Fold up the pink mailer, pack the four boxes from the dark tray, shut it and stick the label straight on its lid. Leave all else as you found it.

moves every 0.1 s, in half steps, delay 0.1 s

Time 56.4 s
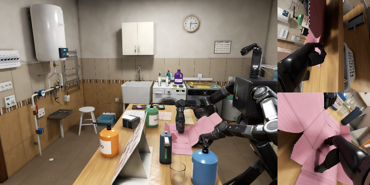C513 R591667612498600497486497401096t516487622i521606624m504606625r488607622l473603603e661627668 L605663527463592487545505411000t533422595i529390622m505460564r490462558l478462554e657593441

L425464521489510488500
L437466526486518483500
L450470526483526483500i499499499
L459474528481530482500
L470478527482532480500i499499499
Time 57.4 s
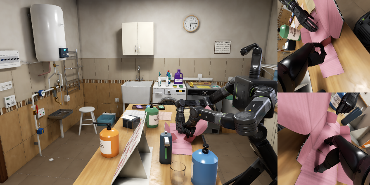C513 R591667612498600497486497401096t516487622i521606624m504606625r488607622l473603603e661627668 L585651540480595477499476403000t533422595i528391622m505460564r490462558l478462554e629590460

L513492563482532490500i500498499
L525504570483526496500
L533520564487516500500e466504557
L533528548
Rt502505501 L524524525i501498499
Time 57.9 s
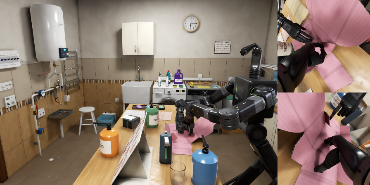C513 R591667612499600497486497401096t516488622i521606624m504606625r488607622l473603603e661627668 L589651553480593469478465409000t533422595i528391621m505460564r490462558l478462554e618590476

Rt502505501m498493501 L512508507
L497474487501496498500
L486442470501490498500i501499500
Rm498493502 L478430467505480494500
L476440475509472486500i500500501
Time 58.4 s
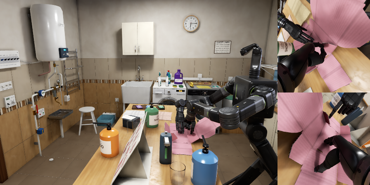C513 R591667612499600497486497401096t516488622i521606624m504607625r488607622l473603603e661627668 L591647553482593468481465408000t533422595i529389621m505460564r490462558l478462554e618589475

L470454483511470480500i500501501
L465468492512470479500
L449494512507484485500
L438524537499504494500
L435552560493518502500
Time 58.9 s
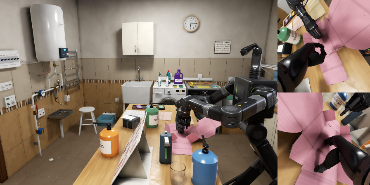C513 R591667612499600497486497401096t516488622i521606624m504607625r488607622l473603603e661627668 L583639552501597474496474404000t533422595i529390622m505460564r490462558l478462554e618586473

L444570571491524505500e463522602
Rm499493503 L466580560496520505500e477528582
L486580543503514503500
L497572523504508501500
R506522502 L500558510
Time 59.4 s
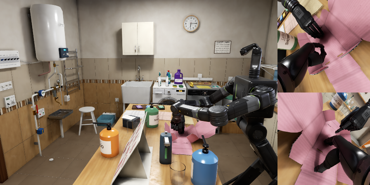C513 R591667612499600497487497401096t517488622i521606624m504607625r488607622l473603603e661626668 L573657565496596472482471406000t533422595i529390622m505460564r490462558l478462554e611593493

R503504505t501505501m498492502 L500540503502502501500
R500480510 L500530500
R492446516 L500516500i500499499
R484418523t499499501m500499500 L503516497i499498499
R475426537503512500500t498497501m501505498 Li498498499
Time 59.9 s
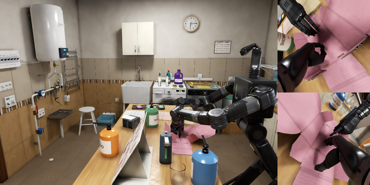C513 R590660614500600498486498401095t517493623i521606624m502599627r488607622l473603603e660625669 L573663566495597475480474405000t533422595i530391622m505460564r490462558l478462554e612598495

R471450548504524498500t498497500m501506498
R471472554506534499500t499497499m501505498 Li497498499
R474480554506538499500
R480486553507540498500t500499500
R485486550505542497500
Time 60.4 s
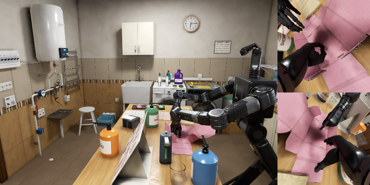C513 R583650626501600502463502407096t515488623i521606624m504606625r488607622l473603603e659619674 L573664566495597476480475405000t533422595i530391621m505460564r490462558l478462554e612598495

R490488546505542497500 Li497498500
R494488545505542497500
R497488542505542497500 Li496498499
R501486537505542497500 Li496497499
R503488534505540497500
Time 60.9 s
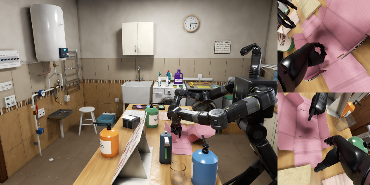C513 R581647638505600505432507427096t515488623i521606624m504606625r488607622l473603603e663617679 L573664566495597476480475405000t533422595i529392621m505460564r490462558l478462554e612598495

R504486529504538495500
R505490519503526497500
Li497496499
hold
hold
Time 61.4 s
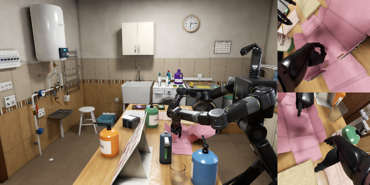C513 R582645643509599506418511444096t515488623i521606624m504606625r488607622l473603603e666616681 L573664566495597476480475405000t533422595i529391622m505460564r490462558l478462554e613598495

hold
Li497495498
R499502502
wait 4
Rt514509503i501506498m500503500 Li497495498
Rt545536498i502518491m500515498r499506498l499502499
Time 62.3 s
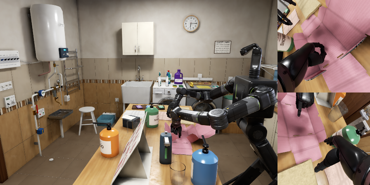C513 R582646643509599506418511444096t515488623i521606624m504606625r488607622l473603603e666616681 L573664566495597476480475405000t533422595i529391622m505460564r490462558l478462554e613598495

Rt559566481i504527484m500529492r498516493l495507495
Rt542587461i505531477m501537482r496531483l491514489
Rt502583454i503520483r496525485l490516486
Rt483555467m501514489r497520484l491516484
Rt483525485i501503497m500506494r498508492l495508491 Li497495498
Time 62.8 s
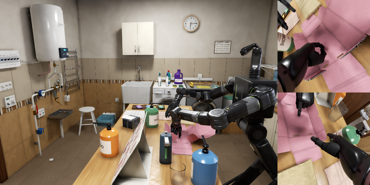C513 R582646643509599506418511444050t578576590i526639603m504644610r484635608l465614595e666617681 L573664566495597476480475405000t533422595i529391621m505460564r490462558l478462554e613598495

Rt491505498i501498502m500497503
Rt494494509i502488511m500454520r501481514l500495504
Rt488486516i502479516m500404502r504425517l506459519
Rt480481516i502476516m501401461r507397481l515422501 Li496494498
Rt476485510i501484509m501439443r506420445l516424467
